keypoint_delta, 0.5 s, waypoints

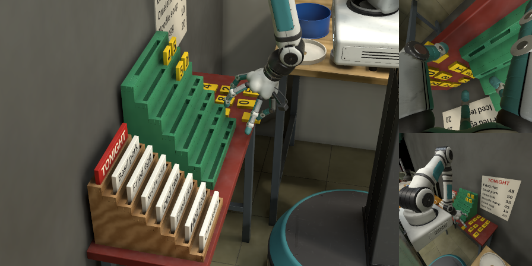R 121 1107 1704, -51 84 19, -82 -54 21, 101, tips 0 -59 147, 113 -37 129, 35 47 147, -35 47 147, -109 -36 132. Base. Camera 1191, -1 58 82, 100 1 0

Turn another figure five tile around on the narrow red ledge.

R581560531500503493493497494t500500500i500500500m500500500r500500500l496499496 B500500500
